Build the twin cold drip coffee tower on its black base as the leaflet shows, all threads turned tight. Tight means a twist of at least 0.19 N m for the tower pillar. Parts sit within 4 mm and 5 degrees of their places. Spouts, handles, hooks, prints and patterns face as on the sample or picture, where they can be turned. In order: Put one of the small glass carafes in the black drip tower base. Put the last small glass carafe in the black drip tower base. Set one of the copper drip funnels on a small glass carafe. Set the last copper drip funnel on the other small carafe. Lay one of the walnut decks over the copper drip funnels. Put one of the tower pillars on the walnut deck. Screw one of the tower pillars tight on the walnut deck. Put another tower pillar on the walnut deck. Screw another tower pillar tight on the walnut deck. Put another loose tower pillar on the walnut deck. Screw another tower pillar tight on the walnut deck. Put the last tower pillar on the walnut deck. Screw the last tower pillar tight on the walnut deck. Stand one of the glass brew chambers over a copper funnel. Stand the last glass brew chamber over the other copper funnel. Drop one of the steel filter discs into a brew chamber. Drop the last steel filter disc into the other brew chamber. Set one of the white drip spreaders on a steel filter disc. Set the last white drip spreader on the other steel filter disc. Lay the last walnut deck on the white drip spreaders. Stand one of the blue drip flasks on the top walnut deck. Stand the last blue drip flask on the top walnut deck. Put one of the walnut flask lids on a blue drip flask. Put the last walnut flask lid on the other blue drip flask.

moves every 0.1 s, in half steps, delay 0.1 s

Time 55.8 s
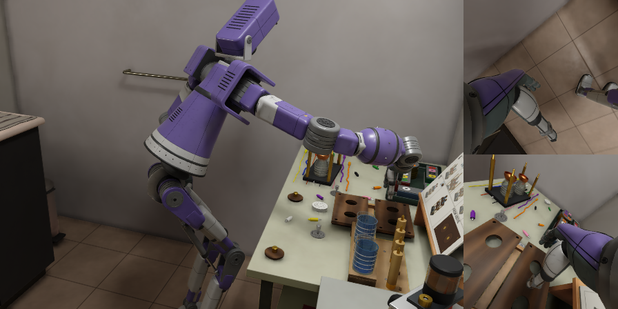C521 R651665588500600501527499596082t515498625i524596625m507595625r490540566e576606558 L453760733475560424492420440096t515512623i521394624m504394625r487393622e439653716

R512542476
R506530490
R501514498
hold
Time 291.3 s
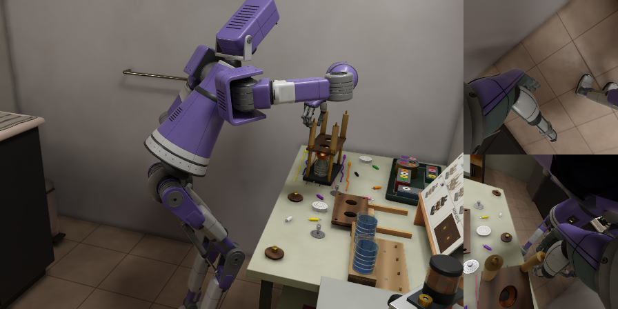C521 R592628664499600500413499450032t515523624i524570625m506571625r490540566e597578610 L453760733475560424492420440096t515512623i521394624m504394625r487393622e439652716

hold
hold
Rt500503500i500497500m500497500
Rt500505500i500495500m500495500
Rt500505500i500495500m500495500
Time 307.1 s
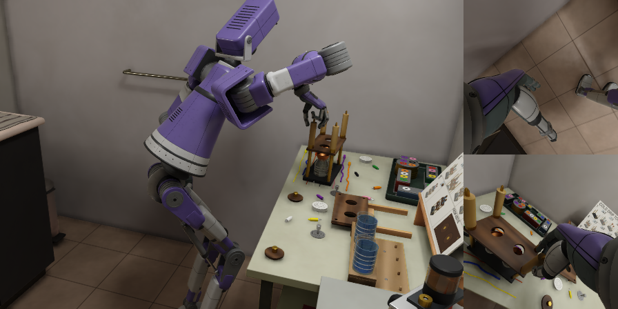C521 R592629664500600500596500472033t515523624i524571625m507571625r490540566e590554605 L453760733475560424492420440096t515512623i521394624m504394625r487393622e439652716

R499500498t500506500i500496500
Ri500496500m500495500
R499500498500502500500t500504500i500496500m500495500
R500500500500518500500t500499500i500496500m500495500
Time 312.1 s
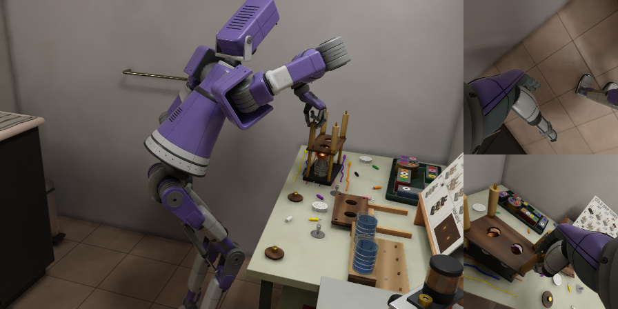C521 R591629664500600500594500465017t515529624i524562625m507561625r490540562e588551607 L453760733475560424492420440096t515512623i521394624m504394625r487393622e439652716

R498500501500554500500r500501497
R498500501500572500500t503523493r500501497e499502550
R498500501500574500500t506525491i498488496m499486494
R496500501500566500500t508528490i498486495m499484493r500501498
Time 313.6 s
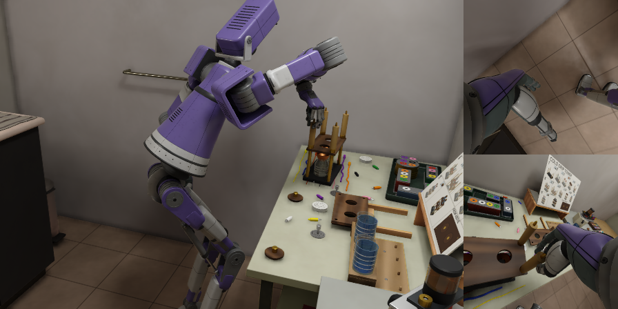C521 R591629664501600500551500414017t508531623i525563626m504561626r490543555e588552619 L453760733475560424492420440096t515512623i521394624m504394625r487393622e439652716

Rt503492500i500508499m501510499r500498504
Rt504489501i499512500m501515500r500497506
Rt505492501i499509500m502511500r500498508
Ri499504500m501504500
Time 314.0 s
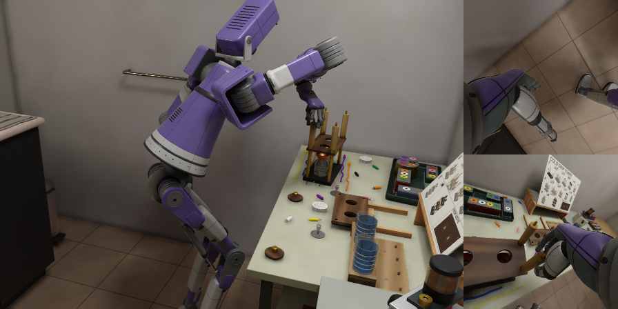C521 R591629664501600500551500414034t511523624i525571625m505571625r490541559e588552619 L453760733475560424492420440096t515512623i521394624m504394625r487393622e439652716

Rr500500504
Rt501499500
Rr500500502
Rt501500500
R500494500m501500500
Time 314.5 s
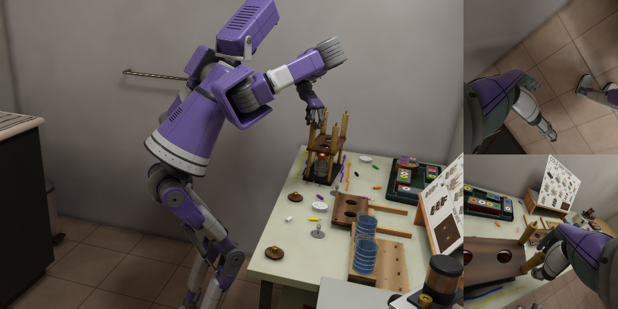C521 R591629664501600500551500414042t514518624i524575625m506576625r490540566e588552619 L453760733475560424492420440096t515512623i521394624m504394625r487393622e439652716

R500484500
R500466500
R500448500
R505446509500492500500
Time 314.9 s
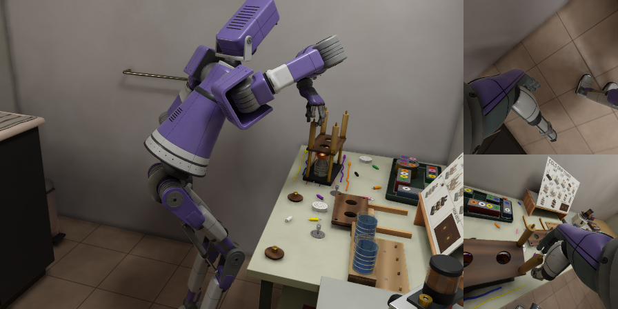C521 R591624664501600500551500414042t515518624i524575625m507576625r490540566e587551618 L453760733475560424492420440096t515512623i521394624m504394625r487393622e439652716

R511466526498478501500
R519484538498466501500e493492514
R520494544500462500500e496496516
R520496542502462499500e499500511
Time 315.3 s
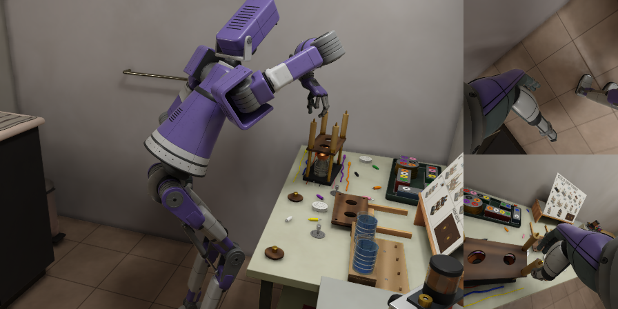C521 R593617668500600500562500422042t515518624i524575625m507576625r490540566e585548618 L453760733475560424492420440096t515512623i521394624m504394625r487393622e439652716

R520496542500460500500e501504510
R520496542500460500500e501504510
R520496544500460500500e502504508
R520496544502462499500e502504506
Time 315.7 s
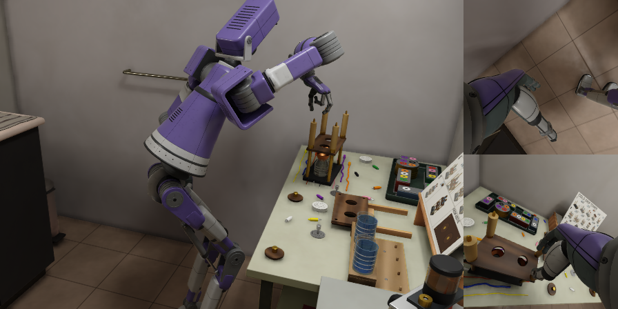C521 R598616678500600500584500445042t515518624i524575625m507576625r490540566e585548621 L453760733475560424492420440096t515512623i521394624m504394625r487393622e439652716

R520496544502462499500e503506503
R520496542502462499500e503506503
R522496544502460499500
R522496544500460500500
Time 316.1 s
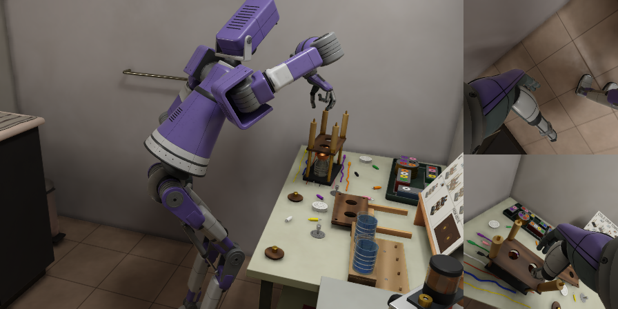C521 R602615687500600500595500470042t515518624i524575625m507576625r490540566e586549622 L453760733475560424492420440096t515512623i521394624m504394625r487393622e439652716

R522496542500462500500
R520496542502462499500
R520496542502462499500
R520496542502462499500
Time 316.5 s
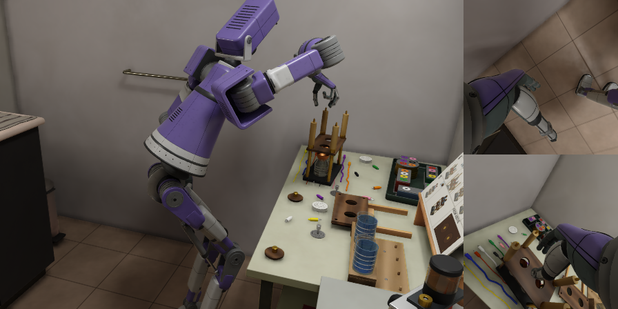C521 R606615696500600500600500498042t515518624i524575625m507576625r490540566e587552623 L453760733475560424492420440096t515512623i521394624m504394625r487393622e439652716

R520496544500460500500e503508503
R520496542500462500500
R519494540501464498500
R518496535502468499500
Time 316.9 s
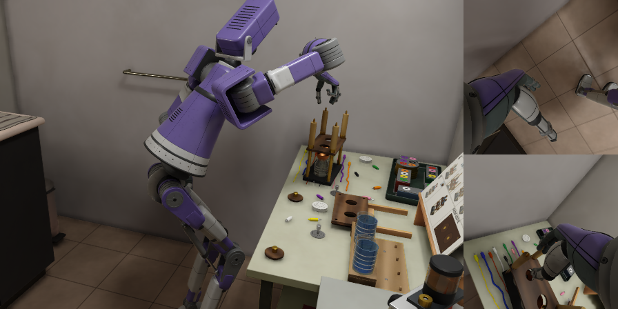C521 R610614704500600499598501522042t515518624i524575625m507576625r490540566e588554624 L453760733475560424492420440096t515512623i521394624m504394625r487393622e439652716

R513498525502476499500
R506500515500486500500
hold
hold
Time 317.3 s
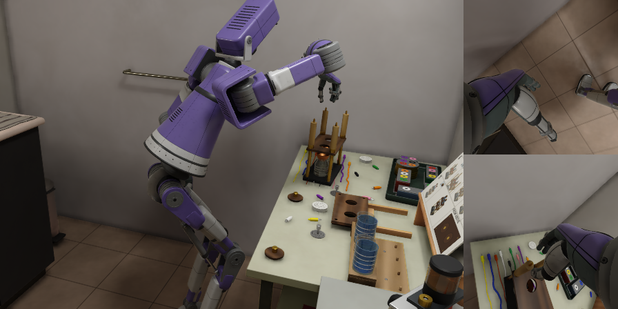C521 R613613710500600500592500540042t515518624i524575625m507576625r490540566e589556625 L453760733475560424492420440096t515512623i521394624m504394625r487393622e439652716

hold
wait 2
R500514500m500499500
R500530500500498500500t501508499i499497500m499497499r500500499
R500544500t500502500i499498500m500498500r500501500
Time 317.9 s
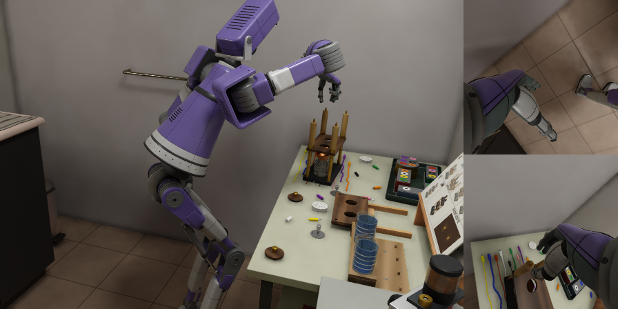C521 R613614710500600500592500540042t515518624i524575625m507575625r490540566e589557625 L453760733475560424492420440096t515512623i521394624m504394625r487393622e439652716

R502546499t500505500i499498500m500498500r500500499e506516500
R500544500t501514497i499493499m500492499r500500498e505514503
R498542501t500501500i500499500m500499500r500499500e505516505
R500532500t500495501r500500501e505514503
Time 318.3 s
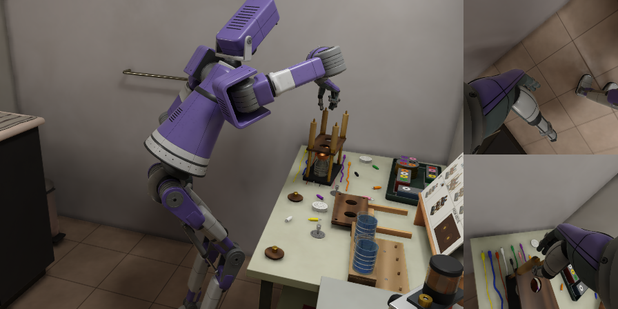C521 R613623710500600500592500540030t515527624i523571625m506571625r490540565e591561625 L453760733475560424492420440096t515512623i521394624m504394625r487393622e439652716

R502524499t499491502m500503501
R500514500t500496501
Rt500499500
hold
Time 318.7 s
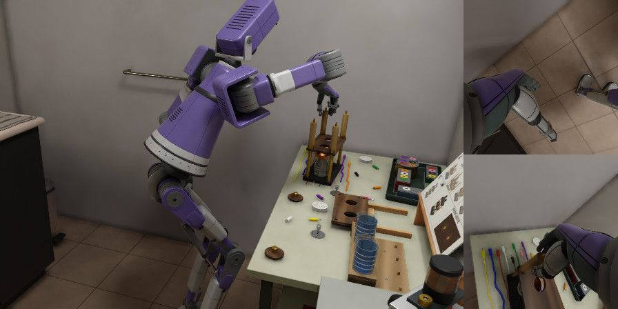C521 R613629710500600500591500540036t515522625i523572625m506572625r490540566e592563626 L453760733475560424492420440096t515512623i521394624m504394625r487393622e439652716

hold
Rt500505500i500496500m500495500
hold
Rt500505500i500496500m500495500
Rt500505500i500496500m500495500
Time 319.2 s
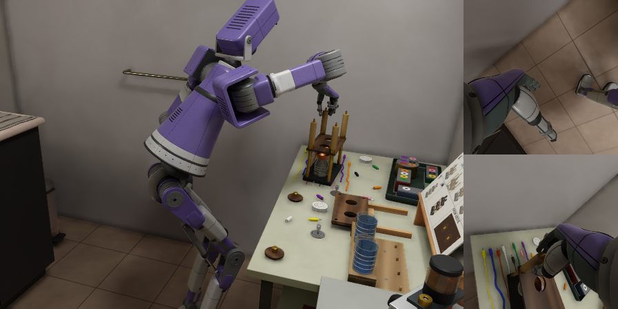C521 R613629710500600500591500540029t515525624i523569625m506568625r490540566e592563626 L453760733475560424492420440096t515512623i521394624m504394625r487393622e439652716

Rt500504500m500495500
Rt500504500i500496500m500495500
Rt500499500i500496500m500499500
Ri500496500m500500499
Rt500507498i500499499m500496498
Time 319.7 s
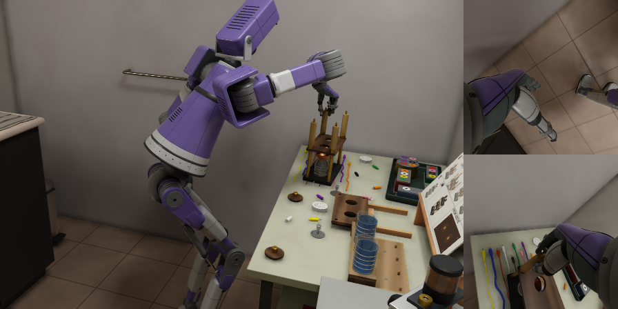C521 R613629710500600500592500540021t515528625i523564625m506564626r490540566e592563626 L453760733475560424492420440096t515512623i521394624m504394625r487393622e439652716

R500500500t501520494i499493497m499490496r500500498
Rt502524492i499491497m499488496r500500497
Rr500500497
Rr500500497
Rr500500497
R500500500502512499500i498491497r500500497
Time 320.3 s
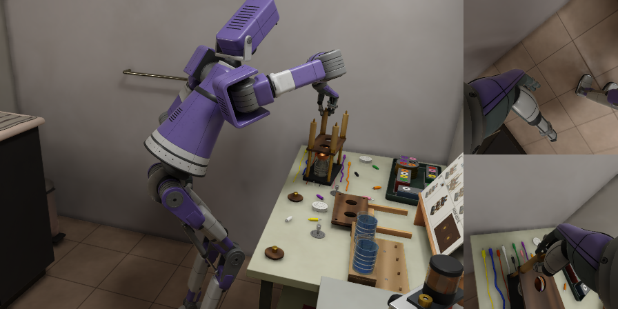C521 R613629710500600500591500540017t515530624i524563625m506562625r490540562e592563626 L453760733475560424492420440096t515512623i521394624m504394625r487393622e439652716

R500500500502532499500
R500500500500560500500r500501497
R502500501498588501500e471496578
R502500499498594501500t505524492i498490497m500488495r500501498
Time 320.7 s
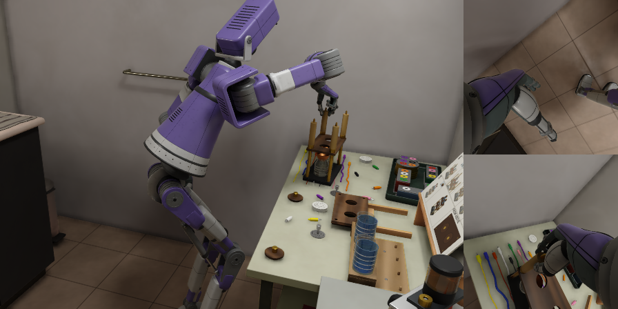C521 R613629710500600501598500520017t513531624i523562625m505562625r490541559e590563631 L453760733475560424492420440096t515512623i521394624m504394625r487393622e439652716

R500498500500578500500t509527490i498489496m500487494r500501498
R501498502500550500500t511529488i498487495m500487493
R501500502500524500500t513529488m500486493r500501499
Rt515529488
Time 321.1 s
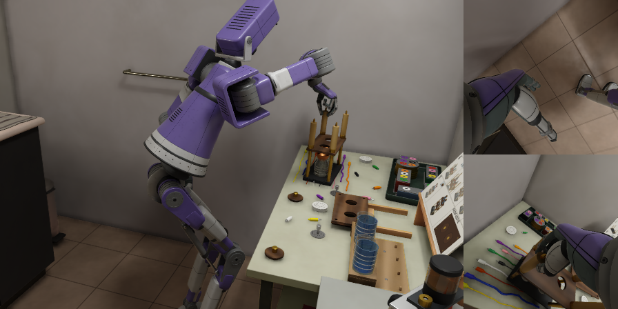C521 R613629710500600500594500466015t508532623i524562624m506561625r490542556e585564644 L453760733475560424492420440096t515512623i521394624m504394625r487393622e439653716

hold
R501498504500498500500
Rt508515496i499493498m499493497
Rt499500500i500499500m499500500
Rt500499500i500501500m500501500
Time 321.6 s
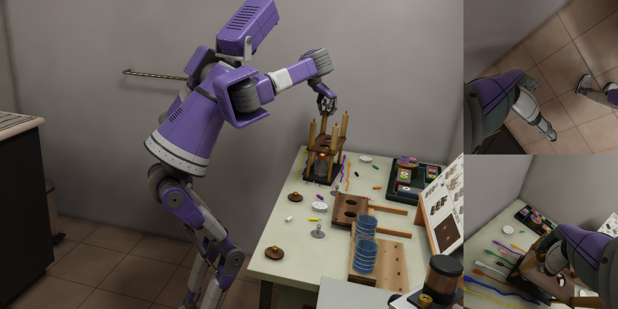C521 R613629710500600500593500463015t508532623i524562625m507561625r490543556e585565645 L453760733475560424492420440096t515512623i521394624m504394625r487393622e439652716

Rt500499500i500502500m500502500
Rt501499500i500502500m501502500
Rt501498500i500503500m500502500
Rt504491500i500509500m500509500r500499504
Rt506486500i500514500m499517499r500498506
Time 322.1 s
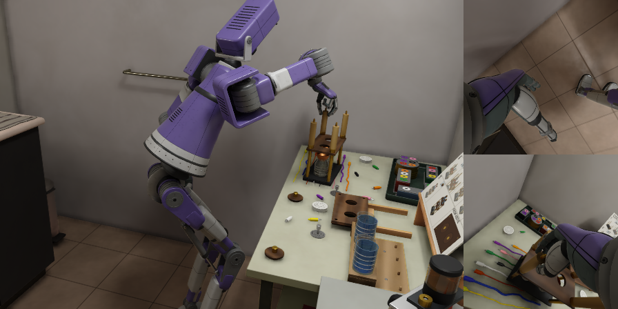C521 R613629710500600500593500464020t507529624i524565625m507564625r490543556e585565645 L453760733475560424492420440096t515512623i521394624m504394625r487393622e439652716

Rt506483501i500518501m499518500r500498507
Rt504483500i500519500m500517500r500499505
Rt502483500i499517500m500515500r500500504
Rt501485500i499512500m500514500
